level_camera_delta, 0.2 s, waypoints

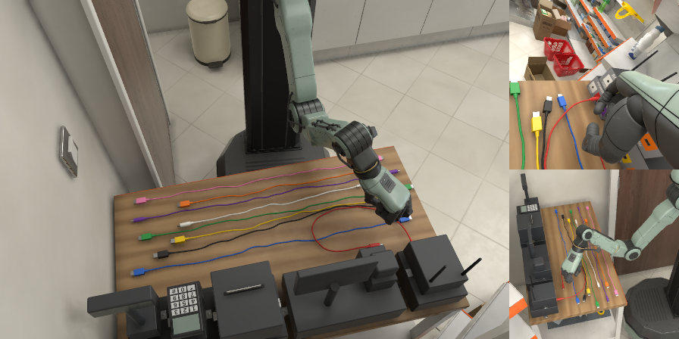R 327 1014 528, 1 100 -4, 81 -3 -59, 8, tips 22 37 129, 23 77 131, 8 52 89, -14 49 79. Base. Camera 1108, -1 84 55, 100 2 0

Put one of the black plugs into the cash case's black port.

R505500512506517496501t500500500i500500500m500500500r500500500 B500500500
